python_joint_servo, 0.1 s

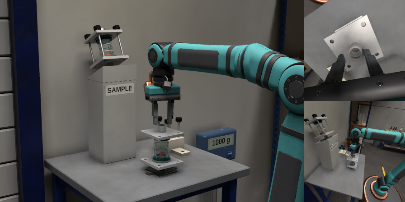R joints -23 -13 104 0 89 17, 486 178 179, 0 0 -100, -11 99 0, 42. Camera -888 584 529, 95 -25 -19, -26 -97 1
arm.servo_j([-0.396, -0.227, 1.818, 0.000, 1.550, 0.289])
arm.gripper.move(0.042)

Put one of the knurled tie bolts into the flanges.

arm.servo_j([-0.318, -0.160, 1.729, 0.000, 1.573, 0.069])
